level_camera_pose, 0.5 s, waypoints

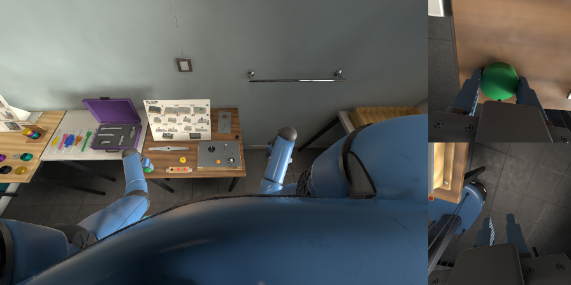R 322 775 327, 0 100 0, 87 0 49, 22. L -443 932 302, 0 100 0, 100 0 -7, 55. Base. Camera 952, 0 88 47, 100 0 0
R580694332500600500587500549022 L389733325500600500600500493055 B500500500

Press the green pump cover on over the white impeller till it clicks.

L400723326500600500600500493045
